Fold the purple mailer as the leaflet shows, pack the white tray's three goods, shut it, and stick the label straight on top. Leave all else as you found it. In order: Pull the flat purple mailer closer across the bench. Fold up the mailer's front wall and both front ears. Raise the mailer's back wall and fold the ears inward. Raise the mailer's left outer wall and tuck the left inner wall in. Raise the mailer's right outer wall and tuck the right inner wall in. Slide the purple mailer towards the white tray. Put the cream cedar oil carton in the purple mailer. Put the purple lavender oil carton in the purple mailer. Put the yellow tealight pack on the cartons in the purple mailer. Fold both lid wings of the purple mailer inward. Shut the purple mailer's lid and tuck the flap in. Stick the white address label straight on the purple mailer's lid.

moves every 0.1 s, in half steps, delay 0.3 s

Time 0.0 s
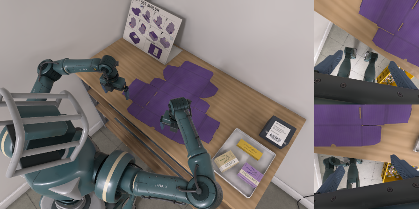C557 R516708348500600501594500465110e530652274 L444705399500600500593500464110e372669408

hold
R500496500 L500496500
R500488500e500488500 L500488500e500488500
R500476500e500474500 L500476500e500476500
R500464500e500462500 L500466500e500464500
R500456500e500458500 L500456500e500458500
R500446500e498452499 L500446500e501450498
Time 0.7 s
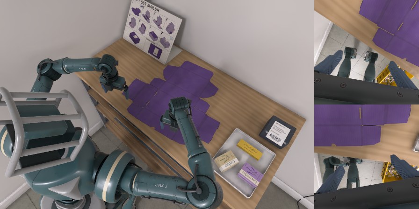C557 R516704348500600501594500465110e530649274 L444702399500600500593500464110e372666408

R500448500e498452499 L501446498e501450498
R500454500e500454500 L500454500e500454500
R500456500e500456500 L500454500e500456500
R500458500e500458500 L500458500e500458500
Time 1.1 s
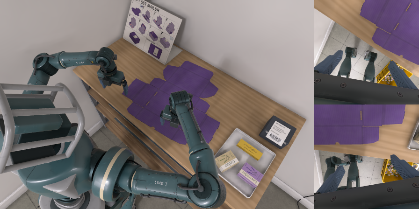C557 R516695348500600501594500465110e530640274 L444692399500600500593500464110e372656408

R500458500e500458500 L500458500e500458500
R500458500e500458500 L500458500e500458500
R500460500e500458500 L500460500e500458500
R500460500e500458500 L500460500e500458500
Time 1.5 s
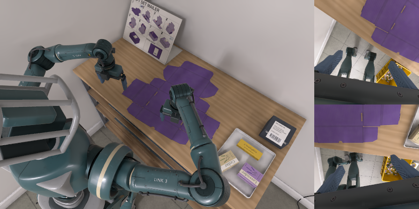C557 R516684348500600501594500465110e530630274 L444682399500600500593500464110e372647408

R500458500e500458500 L500458500e500458500
R500458500e500458500 L499458502e500460500
R500458500e500458500 L500458500e500458500
R500458500e500458500 L500460500e500458500
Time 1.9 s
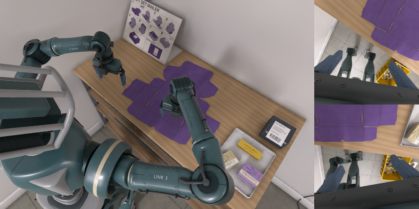C557 R516677348500600501594500465110e530622274 L444674399500600500593500464110e372638408

R500460500e500460500 L500460500e500458500
R500462500e500462500 L500460500e500460500
R500464500e502462501 L500464500e500462500
R500472500e504464501 L500472500e499466502
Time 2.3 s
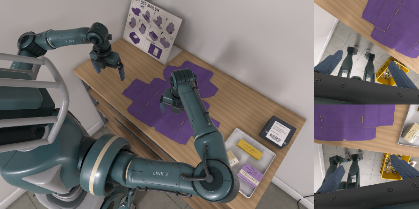C557 R516668348500600501594500465110e530613274 L444666399500600500593500464110e372630408

R500484500e503476500 L500484500e499478502
hold
hold
hold
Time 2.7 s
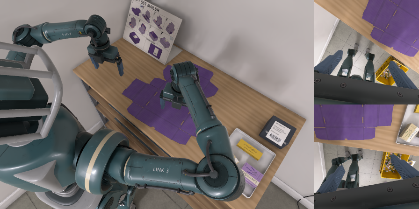C557 R516662348500600501594500465110e530606275 L444659399500600500593500464110e372623408

hold
hold
hold
L502500497498498499500
L507502490494494495500
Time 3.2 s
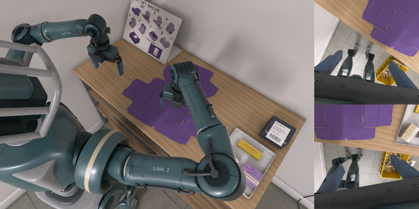C557 R516662348500600501594500465110e530606274 L444660399500600500593500464110e372623408

L512504484489490492500e496502502
L517504478484486491500e494498501
L520504470480482487500e493502502
L526502462474478485500e490506503
L530498457468472483500e489508504
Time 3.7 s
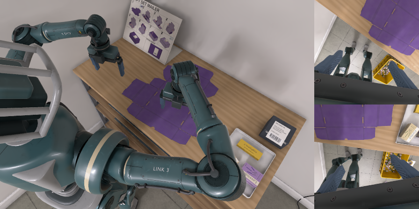C557 R516662349500600501594500465110e530606275 L446660397504600494595494470110e372623408

L535492454461466482500e486510505
L540484448452460484500e486510505
L543478447447456484500e484514505
L546466450440450487500e484514505
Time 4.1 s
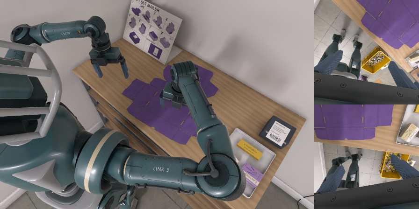C557 R516662349500600501594500465110e530606275 L452660387520594473597478494110e369625409

L550454455432446491500e479510504
L552442464425442493500e479510504
L553432477417438497500e478518506
L553426493410436502500e478522506
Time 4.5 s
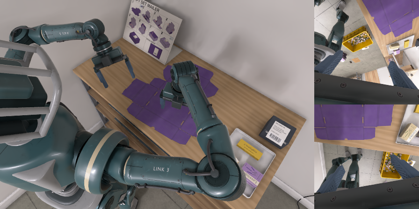C557 R516662348500600501594500465110e530606275 L461655378539578451591474532110e366627410

L552422517402436506500e479518504
L550422540396436508500e475516503
L544426564389436511500e475518503
L537436586385436513500e470518503
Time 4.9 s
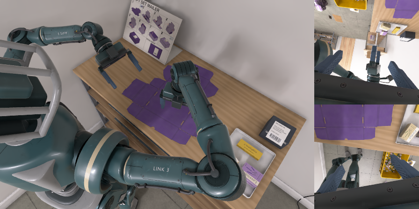C557 R516662349500600501594500465110e530606275 L472640374566542438565509575110e362630411

L529454610381436515500e473520502
L519478627376438514500e472518501
L505502642375438513500
L492528650375438513500
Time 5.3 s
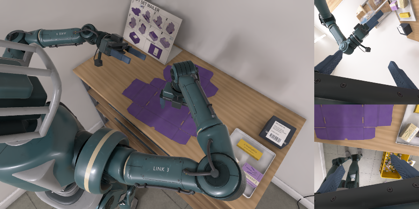C557 R516662348500600501594500465110e530606275 L481626389591504458526573563110e356633411

L474552649376438508500
L459580640378436508500e476518499
L444602626384434507500e474510498
L429614609390432506500e475508496
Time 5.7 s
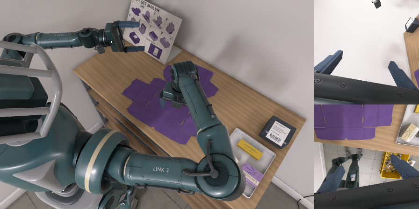C557 R516662348500600501594500465110e530606274 L480630423599496511507596474110e351637411

L419630587395430506500e477516497
L406630567404430507500e477514497
L397620550417432507500e475514496
L388612535428434508500e469520494
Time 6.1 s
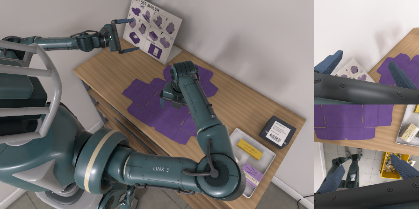C557 R516662348500600501594500465110e530606274 L465654445583526549532550420110e346640411

L388600518439438511500e472520494
L392590503445442513500e475520493
L400580492450448512500e478520493
L408572482456452514500e478518493
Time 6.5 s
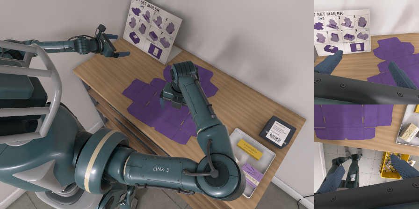C557 R516662349500600501594500465110e530606274 L445675453557557559565512425110e339644410

L414560477462458514500e482512494
L424548475467464513500e480514493
L435538476473470512500
L447530477479474511500
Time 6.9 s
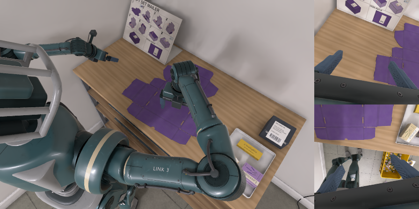C557 R516662349500600501594500465110e530606274 L423693449527582550590497456110e335648408

L457522480484480511500
L469516484487486507500
L483508489492492504500
L492504497
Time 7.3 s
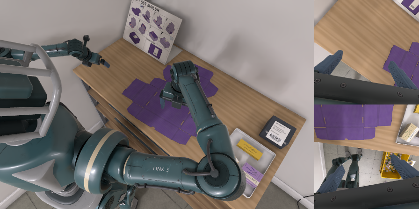C557 R516662349500600501594500465110e530606275 L411700444512591539597499474110e332650407

hold
hold
hold
hold
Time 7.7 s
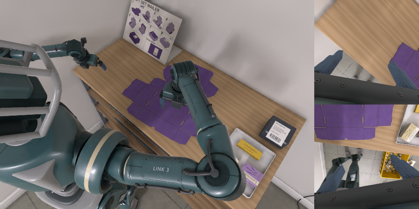C557 R516662349500600501594500465110e530606275 L408701443509593536598500478110e331650407

R506502499502502501500
R513504500504506501500
R521508499506508502500
R528512499508510503500e505524481
R533518500510512503500e504528478
R537522501510516503500e508538476
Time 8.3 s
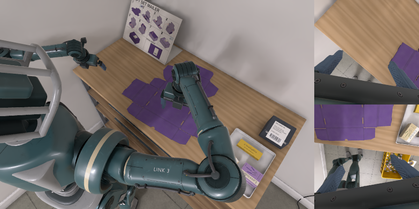C557 R518663348500600503593501462110e531609273 L408701443509593537597500478110e331650407

R539530502511516506500e511550478
R538536506512516507500
R534544511512514507500e512562484
R529550517512512507500e513568493
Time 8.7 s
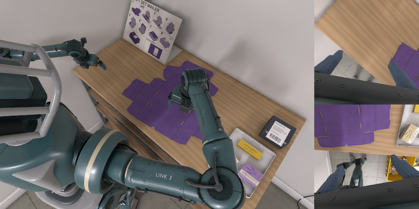C557 R525666348497599510588507454110e533617268 L408701443509593537597500478110e331650407

R523556525512510507500e513570503
R513560535511508506500e516574512
R504562544509504504500e513574525
R493560555510500503500e515572537
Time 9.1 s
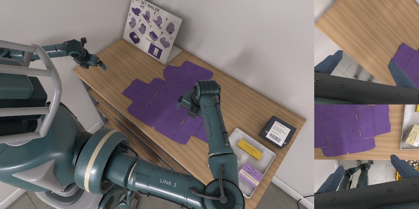C557 R532676351493598519583517446110e536631266 L408701443509593537597500478110e331650407

R484560563509496502500e514564548
R475552572508492499500e511552561
R466546577508488496500e509544567
R461540578506486492500e507532573 L500498500
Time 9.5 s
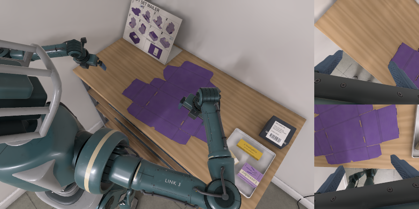C557 R532690363490596527581524447110e538646273 L408701443509593537597500478110e331650407

R460532575506484489500e504522574
R460524575505482486500e502514577
R461518571505482484500e499506574
R465510566506482482500e497496570
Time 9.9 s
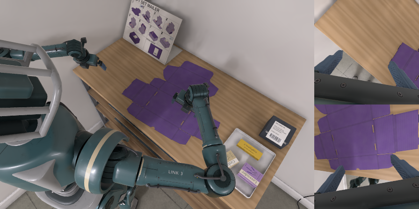C557 R525698377491595530586523454110e540653289 L408701443509593537597500478110e331650407

R468504559506484482500e495490562
R472502549505486484500e494486558
R477498543505486484500e494484548
R483496535504488485500e495484536
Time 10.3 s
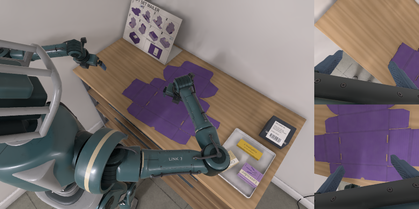C557 R517701393499594533594512468110e539653303 L408701443509593537597500478110e331650407

R489496527503492487500e495484529
R493498520502494491500e495492524
R494498511502496494500e496494515
R496500505
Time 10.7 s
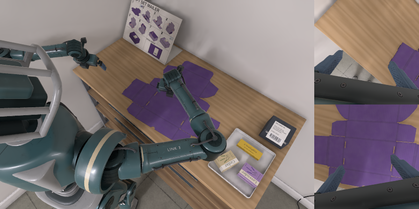C557 R513701400506593535597503476110e538650312 L408701443509593537597500478110e331650407

hold
R500500500
hold
hold
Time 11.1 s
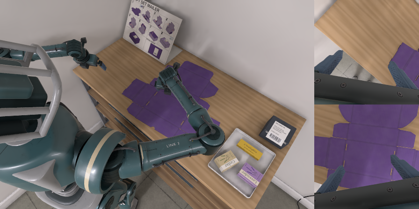C557 R512701403509593537598500478110e538649314 L408701443509593537597500478110e331650407

B499500493
B497500479
B495499462
B494499447
B493499436
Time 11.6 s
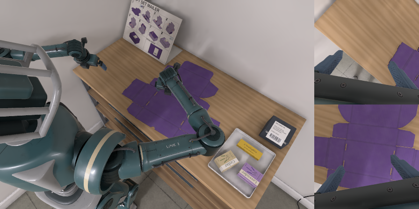C557 R515701398510593536597500474110e538649310 L413701442510593536597500474110e333650408

B492499430
B491498431
B492499437
R500500500 B493499447
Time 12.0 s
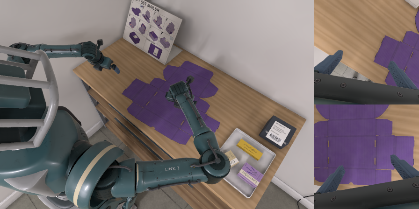C557 R529701376516593534591500459110e537649284 L435701436516593534591500459110e352650416

B495499461
B497499478
hold
hold
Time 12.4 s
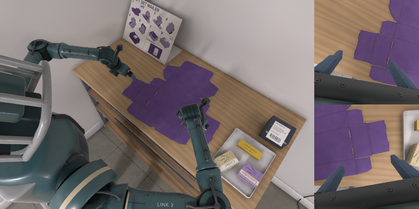C557 R539701351521593531583500444110e531649260 L457701426521593531583500444110e370650420

hold
hold
hold
hold
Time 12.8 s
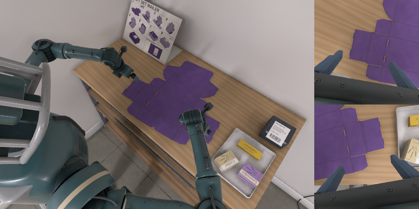C557 R539701351521593531583500444110e531649259 L457701426521593531583500444110e372650420

hold
E509501
E532506
E564511
E592516
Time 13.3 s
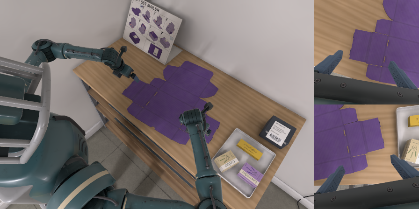C557 R539701351521593531583500444110e531649259 L457701426521593531583500444110e372650420

E604518
E595516
E566511
hold
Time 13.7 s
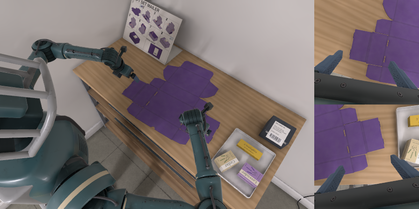C557 R539701351521593531583500444110e531649259 L457701426521593531583500444110e372650420

hold
hold
hold
hold
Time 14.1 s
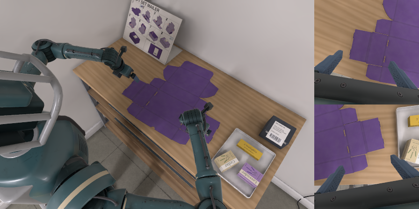C557 R539701351521593531583500444110e531649259 L457701426521593531583500444110e372650420

hold
R516512518501500499460 L509512510501500499460
R531526537503500497460 L516524521503500497460
R539532546503500497460 L520532525504500499460
R539530546504500496460 L522532524504500499460
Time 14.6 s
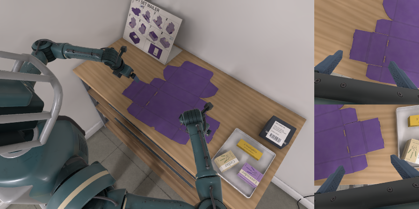C557 R540701352522592532583500444109e531649260 L458701427522592531583500444106e372650420

R539530543506500497460 L522530524504500496460
R538530544506500497460 L520530525504500496460
R538528544504500496460 L520530525504500496460
R538530544504500496460 L520530525504500496460
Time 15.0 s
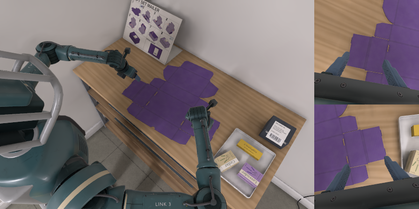C557 R548708362523591534583500444073e531653268 L462708432523591534583500444070e375653420

R539530543504500496460 L520530525503500497460
R536530543504500496460e491510546 L520532522504500499460
R532536538503500497463 L519536521504500499466
R527540532503500497500 L515540519503500497500
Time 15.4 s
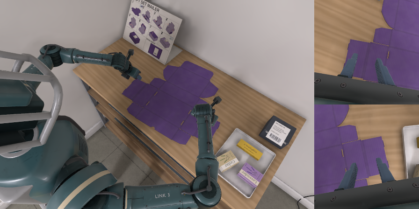C557 R558715372525589537583500444032e529657277 L467715438525590537583500444029e378657419

R520548522 L511548515
R513552515 L508554509501500499500e513518494
R507558510 L507560507
R504558507 L504556507
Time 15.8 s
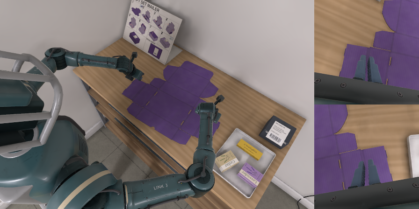C557 R563724378526589538583500444000e526660286 L470724441526589538583500444000e382661417

R503536503 L503536503
R501512501
hold
hold
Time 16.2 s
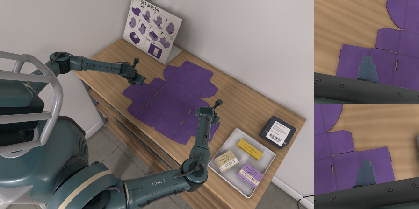C557 R564734379526589538583500444000e524666290 L470734443526588539583500444000e384665416

R500502500 L500502500
R500506500 L500504500
R500508500 L500508500
R500510500 L500510500
R500512500 L500512500
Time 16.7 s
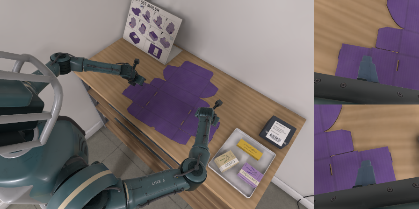C557 R564734379526588538583500444000e523666291 L470734443526588539583500444000e385665416

R500512500 L500512500
R500510500 L500512500
R501510499 L500510500
R501512499 L500510500
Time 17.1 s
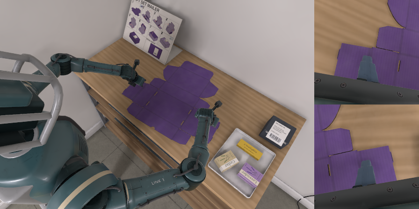C557 R563736379526589538583500444000e523667291 L471736442526588539583500444000e385666415

R500510500 L500510500
R499508501 L500510500
R499508501 L500510500
R500508500 L500510500
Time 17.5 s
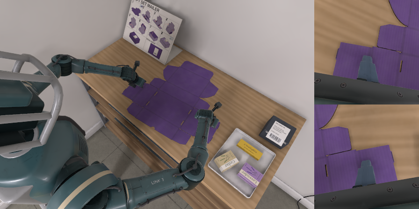C557 R564739379526589538583500444000e522668292 L471738442526588539583500444000e385667415

R500508500 L500508500
R500500500 L500498500
hold
hold
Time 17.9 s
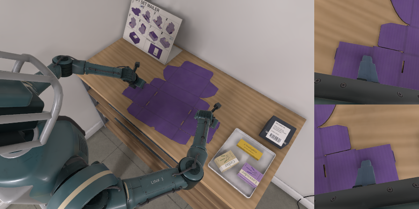C557 R564740379526588539583500444000e522669292 L471740442526588539583500444000e386668414

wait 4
L500504500
L500508500
L500510500
L500508500
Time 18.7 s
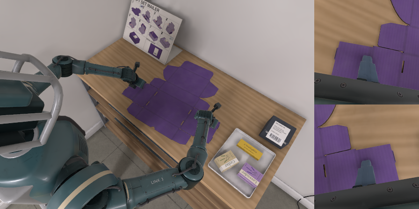C557 R563740379526589538583500444000e522669292 L471740443526588539583500444000e386668414

L500508500
L500508500
L500500500
hold
